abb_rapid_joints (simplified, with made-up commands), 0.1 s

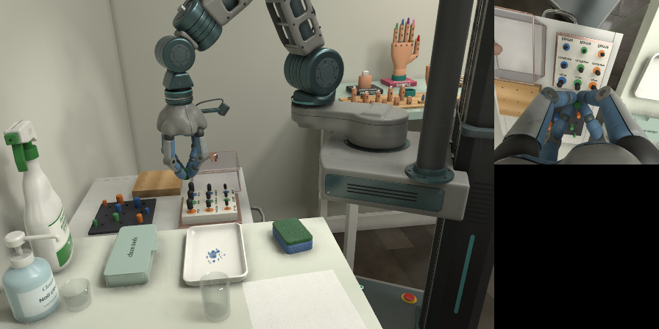R joints 6 -56 17 115 0 47 -34, 451 250 120, 1 1 -100, 11 99 1, 9, tips 0 -12 157, 13 0 157, 0 16 157, -14 0 157. Torso joints 498. Base. Camera -20 951 485, 38 -84 -40, -92 -39 -4
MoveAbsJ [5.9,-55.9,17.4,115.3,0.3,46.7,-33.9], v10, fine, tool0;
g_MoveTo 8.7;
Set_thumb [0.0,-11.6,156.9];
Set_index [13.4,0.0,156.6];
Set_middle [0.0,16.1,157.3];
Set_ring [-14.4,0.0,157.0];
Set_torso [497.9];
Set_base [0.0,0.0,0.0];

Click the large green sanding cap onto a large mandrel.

MoveAbsJ [5.8,-56.2,17.2,116.2,0.1,46.6,-33.2], v60, fine, tool0;
g_MoveTo 0.0;
Set_thumb [0.0,12.4,141.5];
Set_index [-19.6,0.0,132.5];
Set_middle [0.0,-20.3,131.5];
Set_ring [19.7,0.0,131.6];
